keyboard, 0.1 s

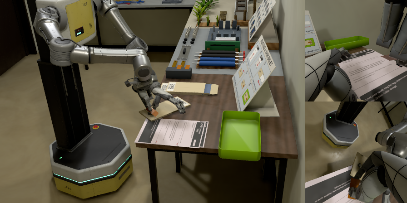R -83 890 1508, 27 93 -25, -29 32 90, 6, tips 16 34 134, 17 66 135, 7 47 80, -11 44 71. L -13 973 1562, -7 82 -56, -89 20 41, 104, tips 6 39 115, 25 -142 112, 7 -143 112, -12 -143 109. Base. Camera 1000, -4 49 87, 100 7 0

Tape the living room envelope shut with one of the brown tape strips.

R> d2 r3 s2 i3 e5 x1
